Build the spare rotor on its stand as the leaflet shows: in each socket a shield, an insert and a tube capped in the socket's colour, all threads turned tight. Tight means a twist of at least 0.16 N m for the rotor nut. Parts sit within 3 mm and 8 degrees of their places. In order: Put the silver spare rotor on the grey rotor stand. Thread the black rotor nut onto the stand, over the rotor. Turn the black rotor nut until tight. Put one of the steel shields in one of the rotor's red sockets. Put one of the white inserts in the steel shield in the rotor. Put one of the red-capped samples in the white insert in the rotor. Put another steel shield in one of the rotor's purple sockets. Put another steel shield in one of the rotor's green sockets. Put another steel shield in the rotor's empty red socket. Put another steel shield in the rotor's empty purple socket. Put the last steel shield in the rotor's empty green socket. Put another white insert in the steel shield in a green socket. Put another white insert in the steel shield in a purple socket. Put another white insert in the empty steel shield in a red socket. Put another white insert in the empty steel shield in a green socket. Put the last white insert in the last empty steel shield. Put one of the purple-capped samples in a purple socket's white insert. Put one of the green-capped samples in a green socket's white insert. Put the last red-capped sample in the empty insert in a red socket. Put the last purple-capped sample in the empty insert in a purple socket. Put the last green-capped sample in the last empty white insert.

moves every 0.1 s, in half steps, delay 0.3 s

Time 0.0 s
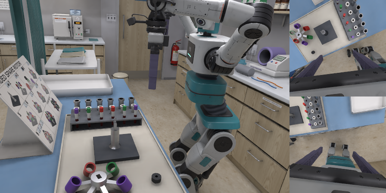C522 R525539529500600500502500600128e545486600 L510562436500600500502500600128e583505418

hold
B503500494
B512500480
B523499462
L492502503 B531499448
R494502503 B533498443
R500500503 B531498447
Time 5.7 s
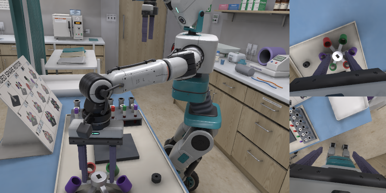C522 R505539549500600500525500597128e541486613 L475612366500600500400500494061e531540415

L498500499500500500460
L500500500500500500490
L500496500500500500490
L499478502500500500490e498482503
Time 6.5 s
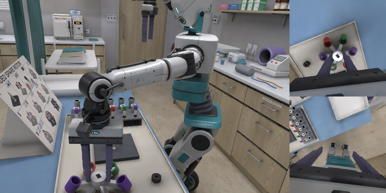C522 R505539549500600500525500597128e541486613 L475609366500600500400500494043e531537416

L509426576500514500500
L509436586500516500500e554440512
L511440592502518501500e547444515
L510442594503518499500
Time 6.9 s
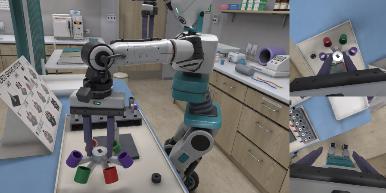C522 R505539549500600500525500597128e541486613 L476589378500600499400500502043e540524417

L508444592503518499500
L506454591503518499500
L507470587502518501500
L505506571502514501500
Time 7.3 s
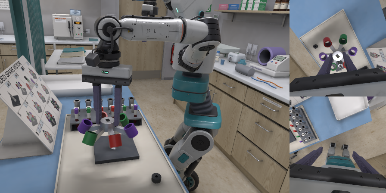C522 R505539549500600500525500597128e541486613 L478577398500600499401500516043e550513420

L503536552503510499500
L501548532503506499500
L500542519500504500500e501504498
L501522510e500498500
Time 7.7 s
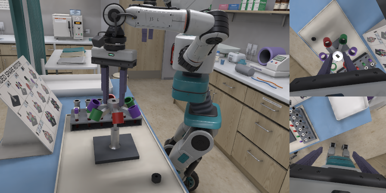C522 R505539549500600500525500597128e541486613 L479576412500600499403500525043e554512421

L500506504
hold
hold
L500500500
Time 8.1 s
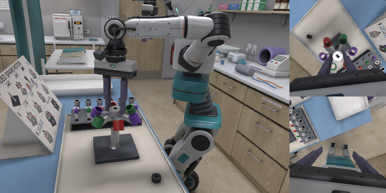C522 R505539549500600500525500597128e541486613 L479583416500600500404500528043e554512421

L500504500
L500512500
L500518500
L500524500
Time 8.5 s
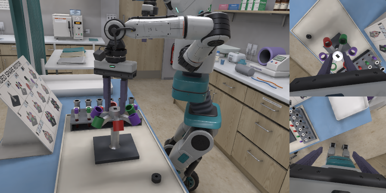C522 R505539549500600500525500597128e541486613 L479584416500600500404500528043e554512421

L500528500
L500530500
L500532500
L500528500
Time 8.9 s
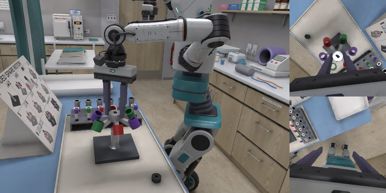C522 R505539549500600500525500597128e541486613 L479590416500600500404500528043e554514420

L500520500
hold
L502500501
hold
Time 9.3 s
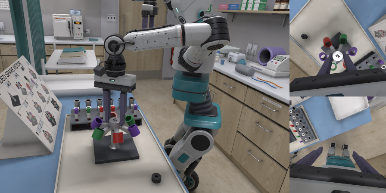C522 R505539549500600500525500597128e541486613 L479596416500600500404500528043e553516419

hold
L500502500500502500510
L500502500500502500509
hold
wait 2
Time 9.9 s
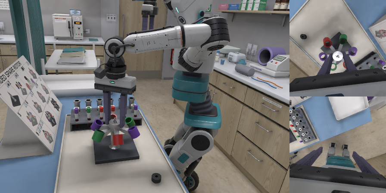C522 R505539549500600500525500597128e541486613 L479596416500600500404500529043e553516419

hold
L500488500
L500466500
L510452492500494500500
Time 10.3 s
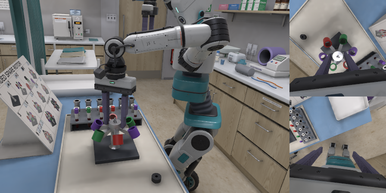C522 R505539549500600500525500597128e541486613 L479597416500600500404500529052e553516419

L526450474500484500500
L542468456500474500500
L555504447501468498500
L559530440500466500500
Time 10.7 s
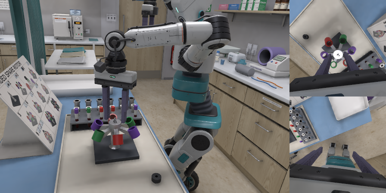C522 R505539549500600500525500597128e541486613 L481589414500600499403500525052e557513420

L560538438500464500500
L562536440500464500500
L562534440498466499500
L560534438498466499500
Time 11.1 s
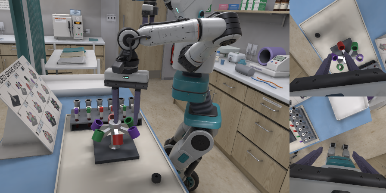C522 R505539549500600500525500597128e541486613 L494592400500600500400500497052e566512422

L560536438500464500500
L556542445500466500500
L548550454498472499500
L533550466498478499500
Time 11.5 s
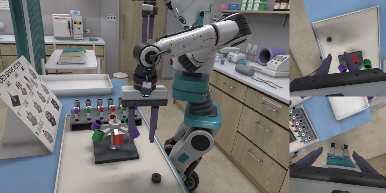C522 R505539549500600500525500597128e541486613 L506599389500600500403500474052e571513423

L520546479498486499500
L509532489500494500500
L502514497500498500500
hold
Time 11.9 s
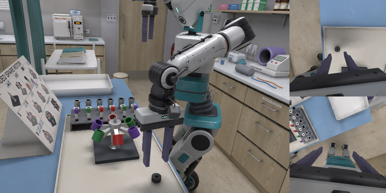C522 R505539549500600500525500597128e541486613 L515609380500600500411500455052e572516421

hold
hold
L500516496
L498532492
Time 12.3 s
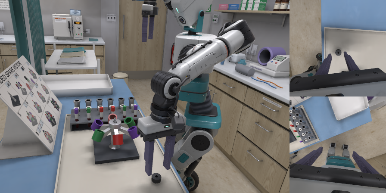C522 R505539549500600500525500597128e541486613 L516612379500600500411500454052e572517421

L497536493
L499532497
L500520500
L500506500
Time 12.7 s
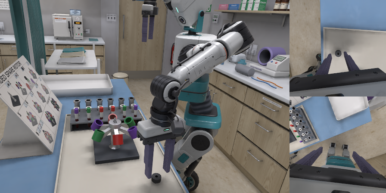C522 R505539549500600500525500597128e541486613 L516617378500600500411500454052e570519419

hold
hold
L500500500498500499460
L500500500498500499460
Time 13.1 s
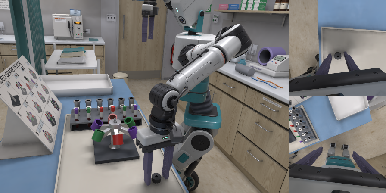C522 R505539549500600500525500597128e541486613 L516620378500600500411500454052e570520419

L500500500500500500460
L500500500500500500460
L500500500500500500490
L500500500500500500490
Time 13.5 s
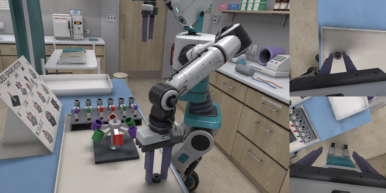C522 R505539549500600500525500597128e541486613 L516620378500600500411500454028e569520419

L499486502500500500490
L499464502500498500500
L487444513500494500500
L466434535502490501500
L449434555500484500500e485462516
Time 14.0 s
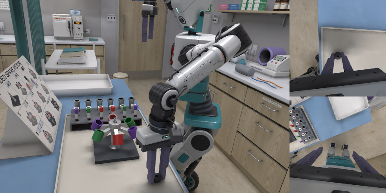C522 R505539549500600500525500597128e541486613 L515617378500600499411500454028e570518420

L439440563500480500500e475462517
L437444567502480501500
L434444567502480501500
L434444567502480501500
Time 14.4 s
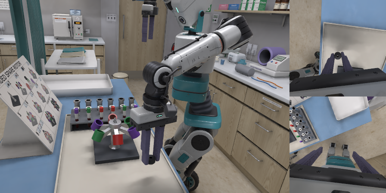C522 R505539549500600500525500597128e541486613 L505602388500600499417500444028e568511423

L436446568502480501500
L436448568502480501500
L435448566502480501500
L447470554502482501500
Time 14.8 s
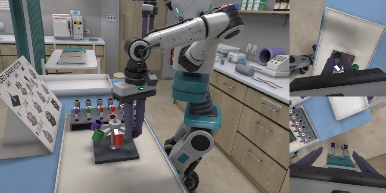C522 R505539549500600500525500597128e541486613 L493591401500600499426500433028e561505426

L466508535500486500500
L482524517502492501500
L494514506
hold
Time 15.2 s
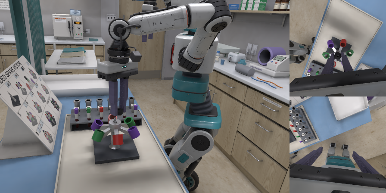C522 R505539549500600500525500597128e541486613 L481583414501600499436500423028e552502428

hold
hold
L501504498
L501508498498500499500
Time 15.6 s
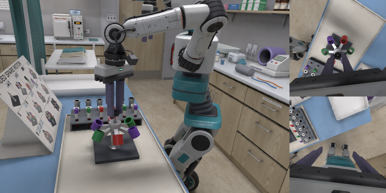C522 R505539549500600500525500597128e541486613 L479586416500600500438500422028e552502427

L500514500
L499518502
L500518500
L500516500500506500500
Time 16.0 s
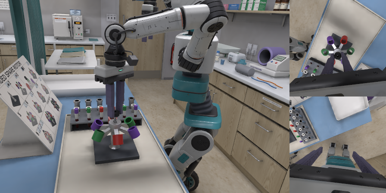C522 R505539549500600500525500597128e541486613 L479588416501600500438500422028e551503427

L500510500500544500500
L500504500500584500500e511522483
L500504500500602500500
L500504500500606500500
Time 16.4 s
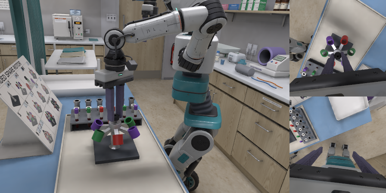C522 R505539549500600500525500597128e541486613 L479591416501600499428500431028e551505426

L500504500502606501500
L500504500500606500500
L500504500500606500500
L500504500501606498500e501526487
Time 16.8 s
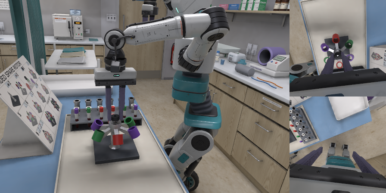C522 R505539549500600500525500597128e541486613 L479591416500600499400500502028e553512421

L500504500501608498500
L500504500500608500500
L500504500500606500500
L499504502501606498500
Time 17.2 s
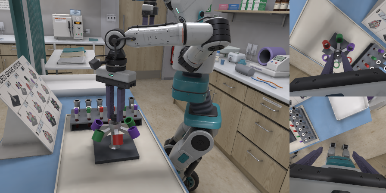C522 R505539549500600500525500597128e541486613 L479591416499600499425500566028e555517418

L499504502501606498500
L499504502500606500500
L500504500500606500500
L499504502501606498500
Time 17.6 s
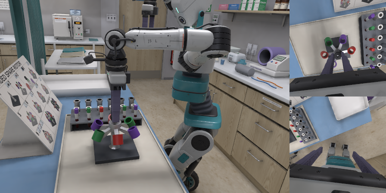C522 R505539549500600500525500597128e541486613 L479591416499600500496500600028e555523416

L499504502500606500500
L499504502500606500500
L499504502501608498500
L499504502500608500500
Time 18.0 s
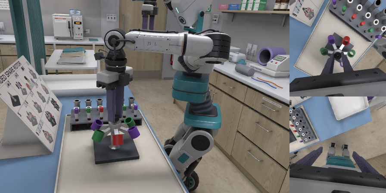C522 R505539549500600500525500597128e541486613 L479591416499600500568500573028e555527415

L499504502500606500500
L499504502500606500500
L499506502500606500500
L500506500500606500500
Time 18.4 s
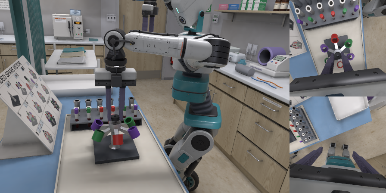C522 R505539549500600500525500597128e541486613 L479591416500600500600500501028e554530414

L500506500500606500500
L500506500498600499500
L499506502498562499500
L500504500498522499500
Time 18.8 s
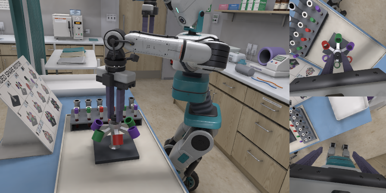C522 R505539549500600500525500597128e541486613 L479591416500600501571501429028e554532413

hold
hold
L500504500500502500510
hold
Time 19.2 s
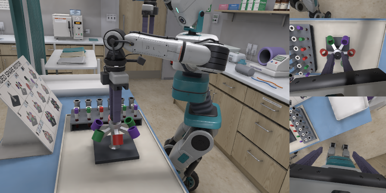C522 R505539549500600500525500597128e541486613 L479591416500600500540500408028e554533413

hold
hold
L500502500500492500500
L500500500500454500500
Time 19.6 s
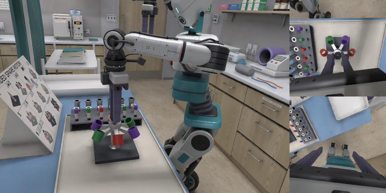C522 R505539549500600500525500597128e541486613 L479591416500600500539500408038e554533413

L500500500500416500500
L500500500500398500500
L500500500500394500500
L502498501500394500500
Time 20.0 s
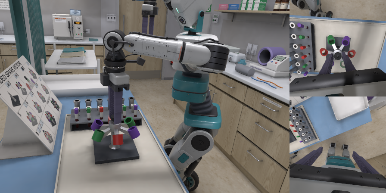C522 R505539549500600500525500597128e541486613 L479591416500600500560500420038e554532413

L500498500500394500500
L500500500500396500500
L500500500500396500500
L500500500500394500500
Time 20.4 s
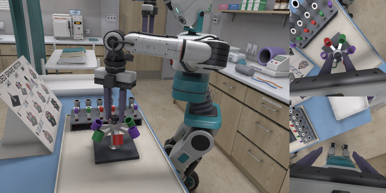C522 R505539549500600500525500597128e541486613 L479591416500600501599500488038e554529414

L500500500500394500500
L500500500500394500500
L500500500500394500500
L500500500500396500500
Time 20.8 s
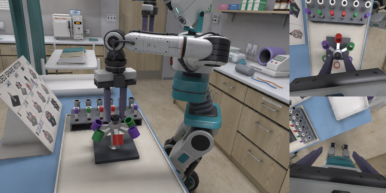C522 R505539549500600500525500597128e541486613 L479591416500600500571500570038e555526415

L500500500500396500500e499476509
L500500500500394500500
L500498500500394500500
L500500500502394501500
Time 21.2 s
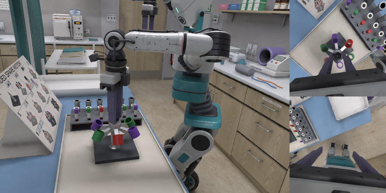C522 R505539549500600500525500597128e541486613 L479591416500600500499500600038e555522416

L500500500502394501500
L500500500500396500500
L500500500500396500500
L500498500499394502500e497468517
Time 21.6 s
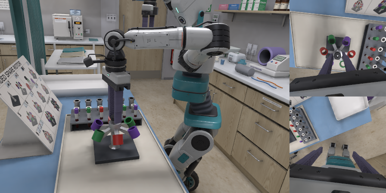C522 R505539549500600500525500597128e541486613 L479591416500600500434500575038e554518418

L500498500500394500500
L500500500500396500500
L500500500500396500500
L500500500499394502500e491464522
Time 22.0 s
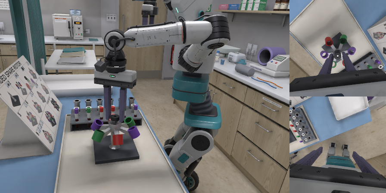C522 R505539549500600500525500597128e541486613 L479591416500600499400500504038e553511421

L500500500499402502500
L500500500500440500500
L500500500502478501500
hold
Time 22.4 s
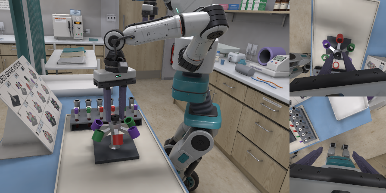C522 R505539549500600500525500597128e541486613 L479591416500600499427500432038e551504426

hold
L500500500500502500462
hold
hold
